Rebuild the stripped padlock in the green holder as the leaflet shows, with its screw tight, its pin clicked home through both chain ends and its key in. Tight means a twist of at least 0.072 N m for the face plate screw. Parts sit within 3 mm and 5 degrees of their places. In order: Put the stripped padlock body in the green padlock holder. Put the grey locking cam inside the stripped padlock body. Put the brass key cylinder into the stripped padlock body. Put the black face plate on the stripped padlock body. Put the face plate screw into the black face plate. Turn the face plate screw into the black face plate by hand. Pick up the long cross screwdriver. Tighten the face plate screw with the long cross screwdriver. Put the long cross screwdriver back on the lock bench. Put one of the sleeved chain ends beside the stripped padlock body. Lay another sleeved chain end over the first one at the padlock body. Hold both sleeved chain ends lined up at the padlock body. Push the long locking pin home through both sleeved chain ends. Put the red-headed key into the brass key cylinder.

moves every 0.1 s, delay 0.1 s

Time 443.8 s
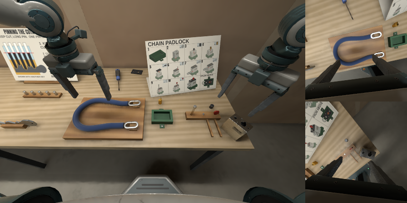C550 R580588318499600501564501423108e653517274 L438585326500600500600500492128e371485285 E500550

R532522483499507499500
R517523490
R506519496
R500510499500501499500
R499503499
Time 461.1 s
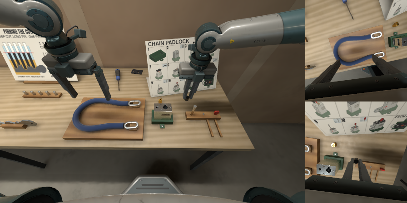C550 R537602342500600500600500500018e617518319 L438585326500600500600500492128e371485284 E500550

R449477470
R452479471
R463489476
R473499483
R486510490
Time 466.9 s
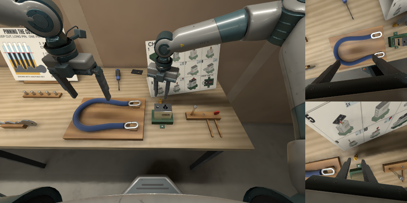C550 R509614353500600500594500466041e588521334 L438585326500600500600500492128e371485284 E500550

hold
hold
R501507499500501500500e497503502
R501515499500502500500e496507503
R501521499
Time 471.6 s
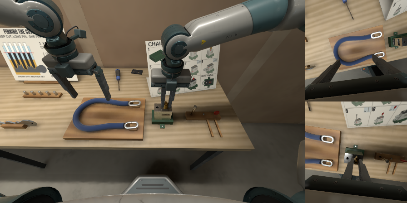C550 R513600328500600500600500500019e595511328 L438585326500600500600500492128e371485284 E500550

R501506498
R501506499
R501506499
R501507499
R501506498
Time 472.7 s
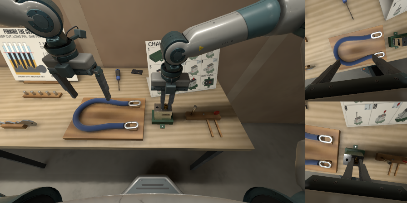C550 R513604328500600500600500500019e595514329 L438585326500600500600500492128e371485284 E500550

hold
R501499499500500500513
hold
hold
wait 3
R500493498
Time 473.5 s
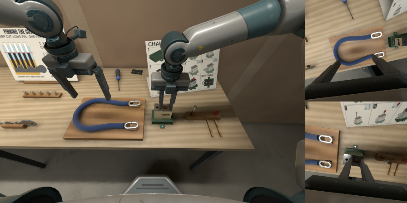C550 R513604328500600500600500500032e595514329 L438585326500600500600500492128e371485284 E500550

R503486498
R517481496
R535480494
R552481492e553495471
R562481491
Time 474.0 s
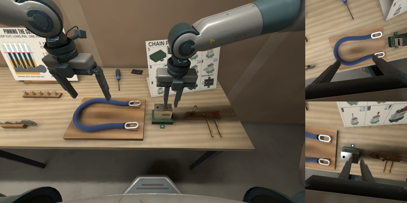C550 R520598327500600500600500500032e601511326 L438585326501600500600499492128e371485284 E500550

R567481490
R567481490e563505454
R567481490500500499500e561507451
R567481490e557509448
R567481490e554514446
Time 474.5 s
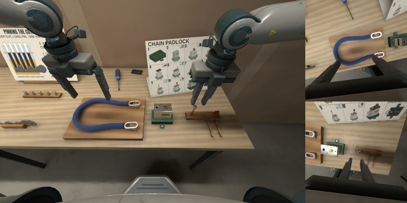C550 R547591324499600500600501500032e627512308 L438585326500600500600500492128e371485284 E500550

R567481490e550517444
R566481490e545520444
R563482491e538521447
R552485492
R539489494
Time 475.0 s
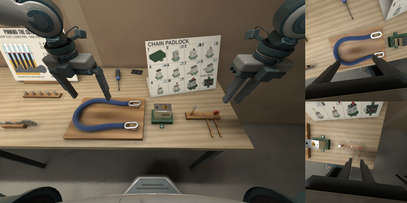C550 R575583321499600500600501500032e649519284 L437585326500600500600500492128e370485284 E500550

R523493497
hold
hold
R500498499
hold
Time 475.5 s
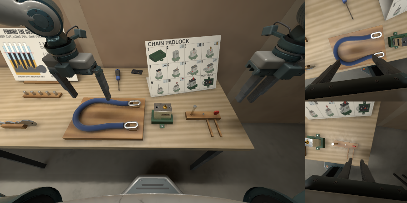C550 R583581320500600500600500500032e655524275 L437585326500600500600500492128e371485284 E500550

hold
hold
L499499501501500500500
L498498503502501500500
L496497505503502499500e498499497
L495496507504503499500e497498494
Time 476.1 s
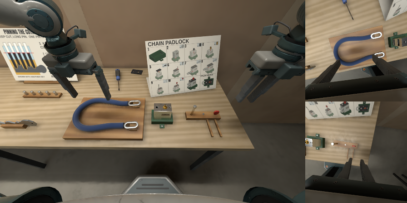C550 R583581320500600500600500500032e654523275 L437585327500600501600500491128e370485284 E500550

L494495509505503499500e496497492
L492493512507503499500e496498490
L491492515508504498500e494497488
L490490516509505498500e494497486
L488489518510506499500e493497485
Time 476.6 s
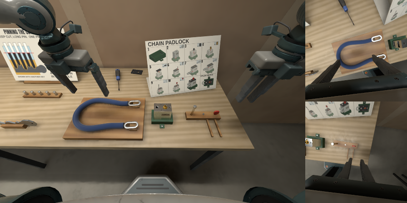C550 R583581320500600500600500500032e654523275 L435583331502600508599499487128e369484280 E500550

L488487520511507499500e493498484
L486485522512507500500e492498483
L485484523513508500500e491498481
L482481524514509500500e490498478
L481479524516510500500e489498474
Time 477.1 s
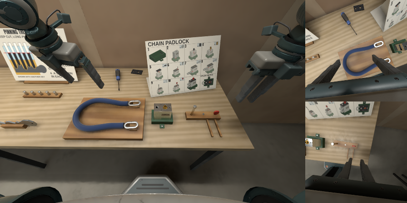C550 R583581320500600500600500500032e654523275 L430578340505597523597500477128e365483273 E500550

L480476525517510501500e489499474
L479475525518511502500e489501473
L478472525518512503500e488502473
L477470524519512504500e487504471
L475467523520513505500e487505471
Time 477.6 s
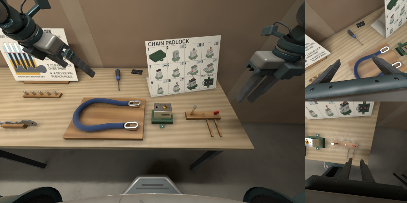C550 R583581320500600500600500500032e655523276 L421568351509589545592509462128e360483261 E500550

L475466522521513506500e487506470
L474464520522514508500e487508469
L474463518522514509500e486510469
L475461516523515510500e486513469
L475460514523515511500e486515470
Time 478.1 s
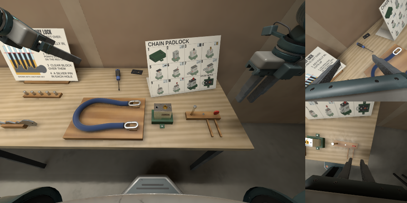C550 R583581320500600500600500500032e655524276 L410554361513573567581531451128e354487247 E500550

L476460511524515513500e486517470
L476460508525515514500e485521471
L478460506525515516500e485522472
L480461503525514517500e485525474
L482462500526514518500e485527476
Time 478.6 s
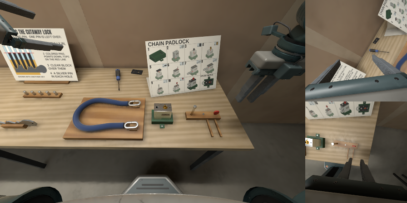C550 R583581320500600500600500500032e655523276 L400538366519549585560562450128e348494234 E500550

L484463498526513518500
L486465496526513519500
R500500499 L489469494526512519500
L493472492526512520500
L497476491526512520500
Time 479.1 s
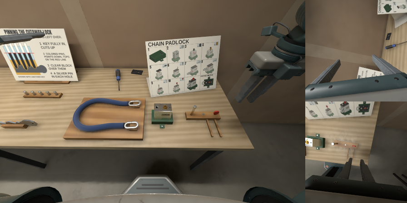C550 R583581320500600500600500500032e655524276 L393522365529519594527593473128e340510223 E500550

L502479490526512521500
L507482489526511521500
L512485488526511522500
L517489487526512523500
L522492486526512524500
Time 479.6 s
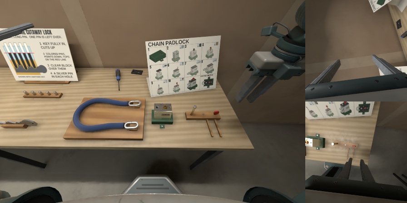C550 R583581320500600500600500500032e655524276 L395514362541497591497600505128e336523221 E500550

L527496485527513524500
L532499484527513525500e493535517
L536503484527513525500e494534521
L539507483527513526500e495530522
L542510482527514526500e496527526
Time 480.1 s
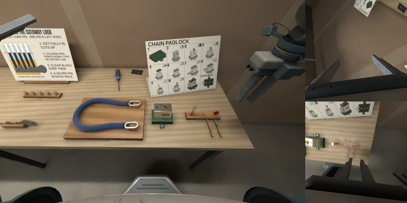C550 R583581320500600500600500500032e655524276 L406513356561483577467583545128e333537226 E500550

L544514482527514527500e497523528
L545517482527514527500e498519530
L545521482527515527500
L545524481527515528500
Re500500500 L543528482527515528500e502509533
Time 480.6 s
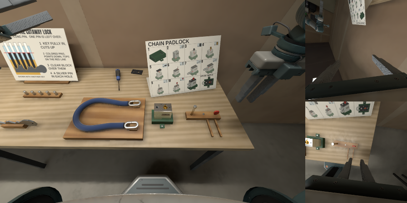C550 R583581320500600500600500500032e655523276 L426520348583486553454536581128e332548240 E500550

L541530482527515528500e503506533
Re500499500 L539533483528516529500e504500534
L537537484528517530500e507497535
L532538486527517530500e506495534
L527539488526517530500e508490533
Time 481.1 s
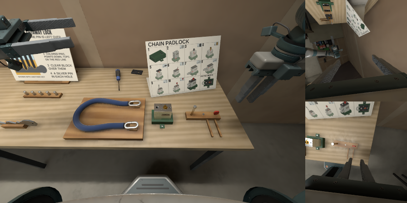C550 R583581320500600500600500500032e655523276 L441532343594504534467489594128e333549250 E500550

L521539490525516529500e508488531
L515539493524516529500e508486529
L510538496523516528500e509482528
L505537499522516528500e508481525
L499535501522515528500e510480524
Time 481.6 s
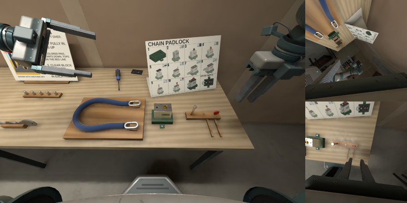C550 R583581320500600500600500500032e655523276 L450549339592535518504448585128e336544263 E500550

L494533503521515529500e510478522
L490530506520514529500e510476520
L485527508518513528500e510474517
L482524510517512527500e510473514
L478520512516512527500e510474513
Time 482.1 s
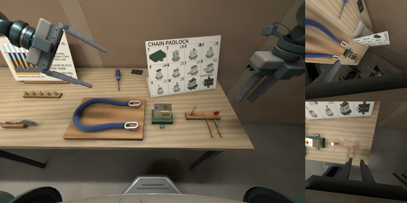C550 R583581320500600500600500500032e655523275 L447563341574566514545435561128e340535271 E500550

L476516513515511526500e510476512
L473512514514511526500e510475510
L472509514513510525500e510475508
L471505514512509524500e510475507
L471501514511508523500e510476506
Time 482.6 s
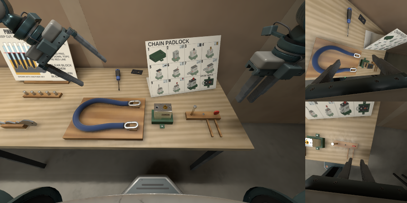C550 R583581320500600500600500500032e655523275 L437571347548585520577448538128e344525275 E500550

L471498514510507521500e509478504
L471496513509506520500e509479503
L471495512508505519500e509480502
L473493511507504518500e509480502
L475492510506504517500e508482502
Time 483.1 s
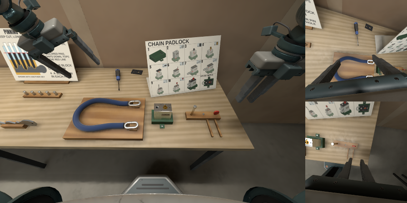C550 R583581320500600500600500500032e655523275 L425570353523593529593470523128e347516276 E500550

L477491509505503515500e507484501
L479491508505503514500e507485501
L481491506504502512500e506487500
L483490505504502510500e505489500
L486492504503502509500e504491500
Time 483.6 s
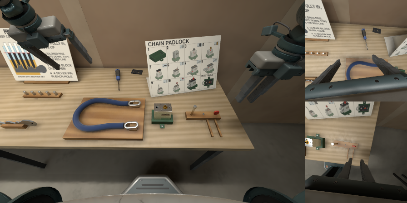C550 R583581320500600500600500500032e655523275 L415567357504593535598490516128e349509276 E500550

L488493503502501507500e504492500
L491495502502501506500
L494496501
hold
hold
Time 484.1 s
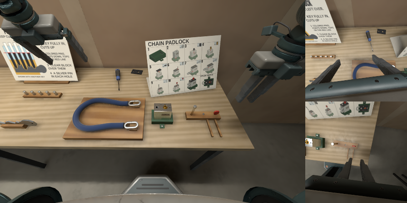C550 R583581320500600500600500500032e655523275 L410565359495592538599499514128e351506275 E500550

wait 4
L501499498
hold
hold
hold
L506503506500501501480
L513508514499502501500
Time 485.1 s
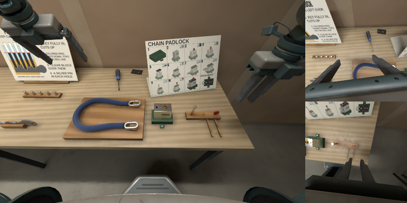C550 R583581320500600500600500500032e655523275 L410564359495592539599500514128e351506275 E500550

L523517526498504501500
L531524535497505500500
L536530541497505500500e535496549
L538533543497505500500e539499551
L539533543497506500500e541503551
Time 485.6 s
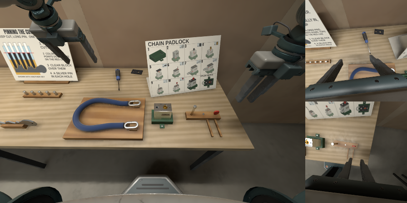C550 R583581320500600500600500500032e654523275 L419572370496593535600501509108e359504288 E500550

L539533543497506500500e542509551
L539533544497506500500e543512549
L538533544497506500500
L538533544498506500500
L538533544498506500500
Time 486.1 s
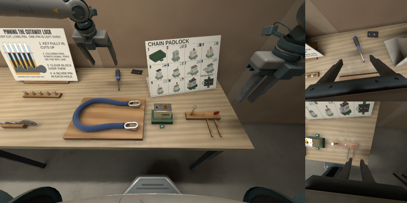C550 R583581320500600500600500500032e654523275 L436587389498595530600502501108e377507310 E500550

L538533544498506500500
L539533544497506499500
L538533543497506499500
L538533543498506499500
L538533543498506500500
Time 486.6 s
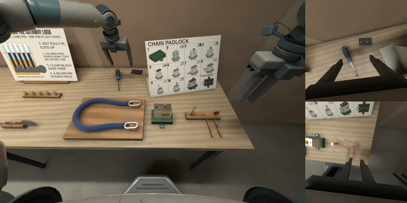C550 R583581320500600500600500500032e654523275 L452601408501597525600501492108e397518327 E500550

L537533543498506500500
L533532538499506500500
L526531532499505499500
L516528520
L507525510
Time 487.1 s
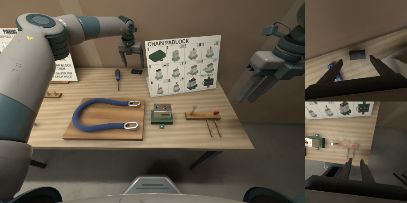C550 R583581319500600500600500500032e654523275 L467615425503598520599500483108e422536338 E500550

L501516502
L498508499
hold
L499499499
hold
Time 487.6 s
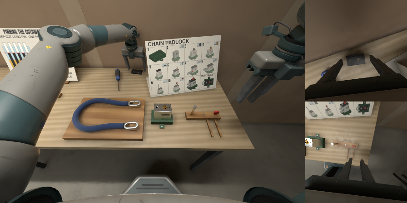C550 R583581319500600500600500500032e654523275 L469622428504598520598500482108e426541340 E500550

L499500499
L498504499
L498509499
L497512499
L498512499
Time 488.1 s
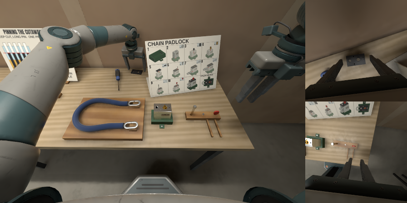C550 R583581320500600500600500500032e654523275 L468624428504598520598500482108e426542340 E500550

L498508499
hold
hold
L499498499501500500460
L499498499501499500460
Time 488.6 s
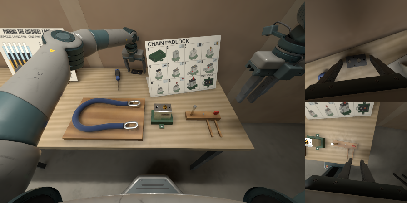C550 R583581319500600500600500500032e654523275 L468627428504598520598500482108e426544340 E500550

L499499499500499500460
L499499498500500500490
L499499498500500500490
L499499498500500500490
hold
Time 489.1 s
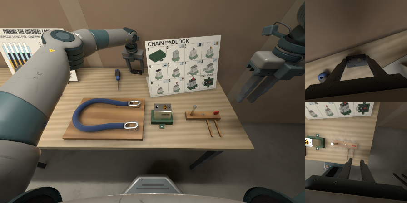C550 R583581320500600500600500500032e654523275 L468627428504598521598500483080e426544340 E500550

hold
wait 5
L498499498
hold
hold
hold
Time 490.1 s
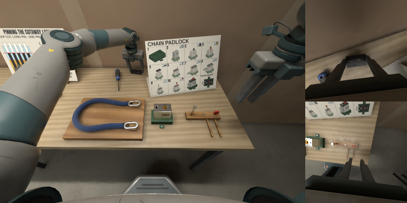C550 R583581320500600500600500500032e654523275 L468627428504598521598500483080e426544340 E500550

hold
L499493499e506496500
L499485499
L499470499
L499456498
L498442497
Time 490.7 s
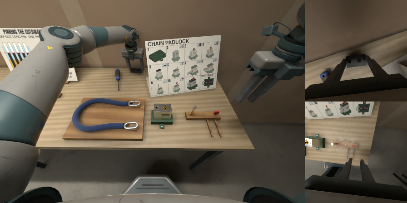C550 R583581319500600500600500500032e654523275 L468624428504598520598500483080e426541339 E500550

L498434494500500500500
L497432486
L496435476500499500500
L494444462
L491454450500498500500e460457479
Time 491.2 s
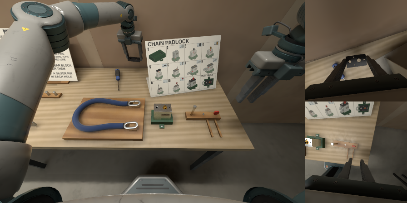C550 R583581319500600500600500500032e654523275 L467598424503598521599500483080e422526336 E500550

L489470439499498500500e455462476
L488483433499497500500e454468474
L488495430499497500500e456476475
L489502429499497500500e459482476
L493506428498497500500e466485478
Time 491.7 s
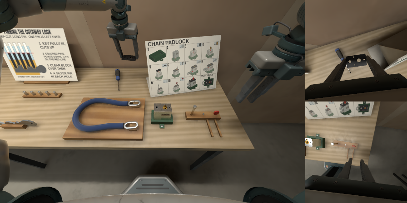C550 R583581320500600500600500500032e654523275 L464585401502597522599501487080e403509326 E500550

L498508428498497499500e473487480
L507509430498497499500e484487485
L516509432499497500500e495487490
L527509435499497500500e510486497
L536509439499497500500e522486503
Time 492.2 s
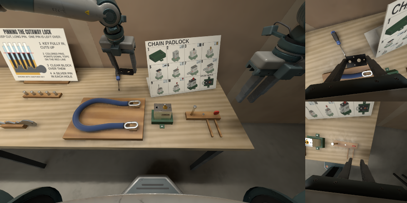C550 R583581320500600500600500500032e655523275 L465589372502598522600500491080e392502317 E500550

L544509444499497500500e533486508
L549509448499497500500e543486511
L552508451499497500500e551488513
L554508454499497499500e556489512
L555507456499497499500
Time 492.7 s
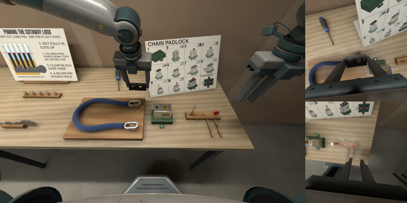C550 R583581320500600500600500500032e654523275 L483592349500598522600501496080e406495319 E500550

L555507457500497499500
L550507461
L542508467500498499500e552497504
L528512478
L514514487
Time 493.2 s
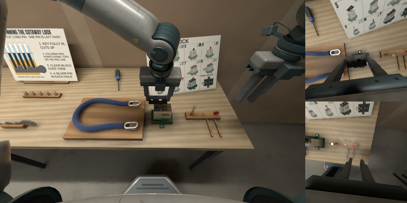C550 R582581320500600500600500500032e654523275 L505596332499598522600501500080e430491323 E500550

L504512494
hold
hold
hold
hold
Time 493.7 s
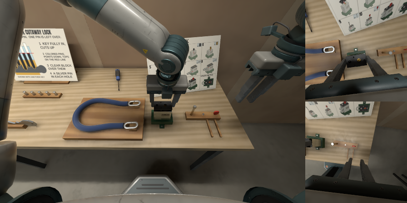C550 R582581320500600500600500500032e654523275 L509601329500598521600500501080e436493324 E500550

L499499499
L499501500
L499502499
L499503499
L499503499
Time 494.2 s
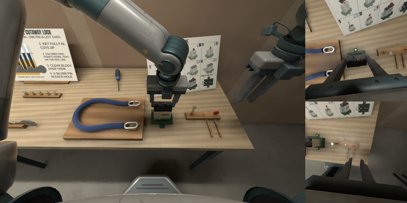C550 R582581320500600500600500500032e654523275 L509601329500598521600500501080e436493324 E500550

L499503499
L499503499
L499503499
L499503499
L499503499
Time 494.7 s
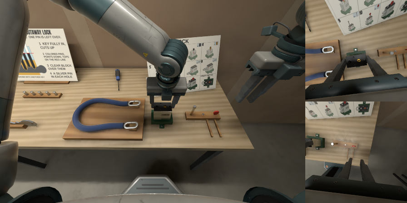C550 R582581320500600500600500500032e654523275 L509603329500598521600500501080e437494325 E500550

hold
hold
L499499499
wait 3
L499499499500500500516
hold
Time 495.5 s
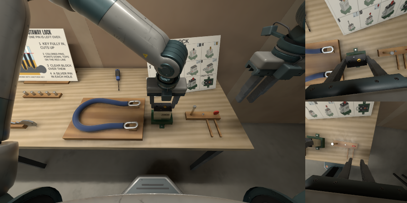C550 R582581320500600500600500500032e654523275 L509603330500598521600500501080e437495325 E500550

hold
hold
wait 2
R494505501501495500495 L499494499
R489512505501489500500 L497487498
R481524509500480500500 L485479498499500500500
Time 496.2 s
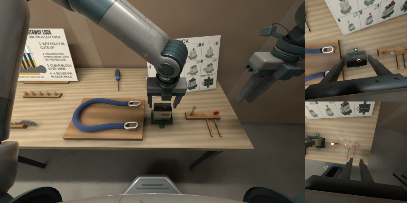C550 R582582320500600501600500502027e654523276 L509603330500598521600500500096e436495325 E500550

R475534513500473500500 L470475497498500500500
R470542515500468500500e483506537 L452477496496500500500e446491488
R467545516501466500500 L440480495495500500500e434495485
R467545516501465500500 L433483493494500500500e427500482
R468545516501466500500 L431483493494500501500e424505479
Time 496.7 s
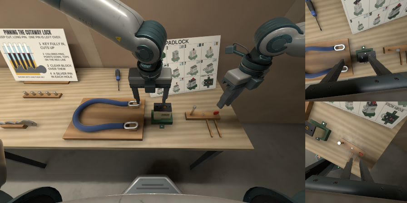C550 R570600327500600500588500547027e646526291 L491593328500599516600500500096e413491319 E500550

R474541513501472500500 L431484493494500501500e425508475
R481537509500479500500 L431484494494500501500e426511471
R489530505 L431484494493500501500e428513466
R495524501501495501500 L431484494493500501500e431516463
R498515499 L431484493494500501500e435518460
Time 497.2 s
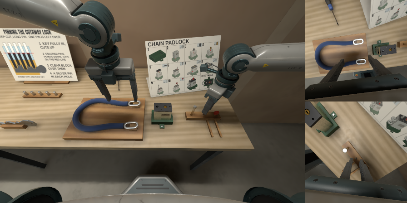C550 R562614331500600500571500570027e641531301 L465587326500600508600500500096e388493309 E500550

L434485494494500501500e441519460
R500501499500500500500 L445487494495500501500
L458491496496499501500
L476494498
L489497499
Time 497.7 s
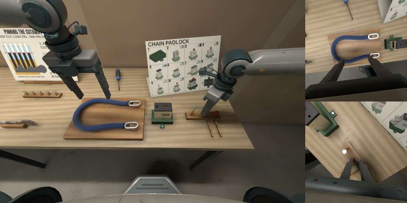C550 R562617331500600500571500570027e641533302 L441582324501600501600499500096e364501292 E500550

hold
R500499499
hold
hold
hold
R499499499
